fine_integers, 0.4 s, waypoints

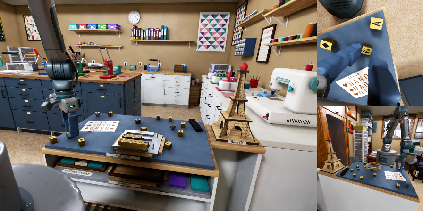R 427 281 33, 1 0 -100, 38 92 0, 21. Base. Camera 11 -259 340, 89 35 -30, 38 -92 3
42720,28093,3293,6075,30738,29,2149,0,0,0

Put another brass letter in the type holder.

42782,28031,4272,6068,30727,37,1950,5,12,1
